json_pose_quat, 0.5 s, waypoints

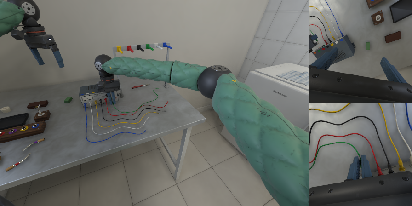R 645 408 48, -12 -8 -99, -49 87 -1, 7. L 593 661 260, 0 0 -100, 0 100 0, 110. Camera 145 32 465, 78 21 -59, 26 -97 0
{"right": {"position": [0.645, 0.408, 0.048], "rotation": [0.069, 0.250, -0.966, 0.024], "gripper": 0.007}, "left": {"position": [0.593, 0.661, 0.260], "rotation": [0.001, 0.001, -1.000, 0.000], "gripper": 0.110}}

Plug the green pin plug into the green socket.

{"right": {"position": [0.649, 0.421, 0.044], "rotation": [0.090, 0.319, -0.943, 0.024], "gripper": 0.000}}
